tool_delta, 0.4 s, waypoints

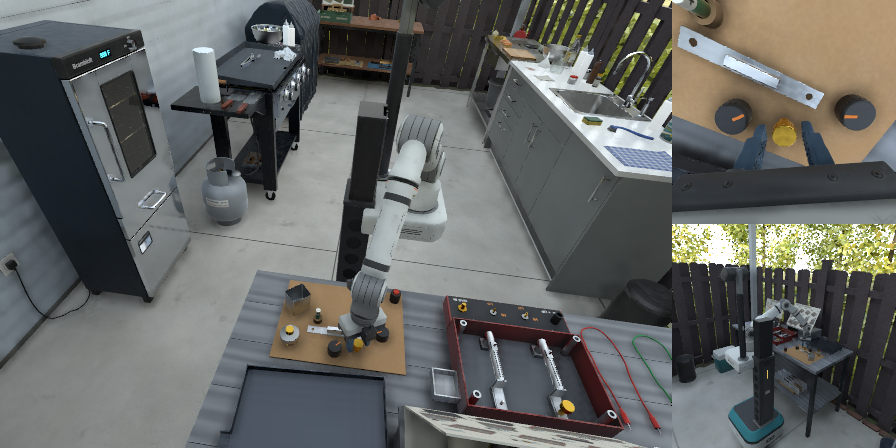R 117 838 531, 0 100 0, 91 0 40, 40. Base. Camera 1726, 4 63 78, 100 -7 0

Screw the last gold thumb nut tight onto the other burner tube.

R500500500500500500460 B500500500
